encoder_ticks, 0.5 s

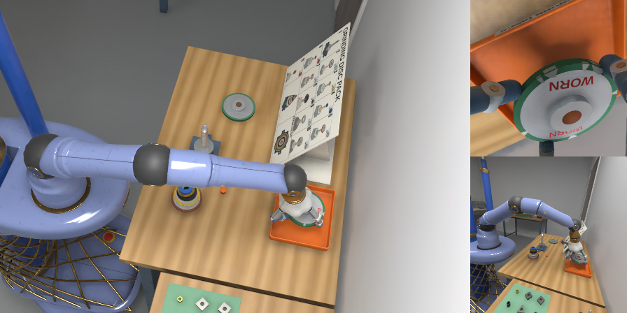R joints 13 57 34 61 -23 55 -24, 715 76 72, 21 18 -96, 75 60 28, 95, tips 0 -35 134, 57 29 151, -60 31 150. Torso joints 526. Base. Camera 559 -595 1402, -3 52 -86, 98 19 8
2198,2696,2434,2738,1790,2679,1776,95,0,-35,134,57,29,151,-60,31,150,526,0,0,2048

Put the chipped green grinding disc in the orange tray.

2194,2717,2429,2716,1787,2671,1767,80,0,-30,133,35,22,152,-37,23,152,526,0,0,2048
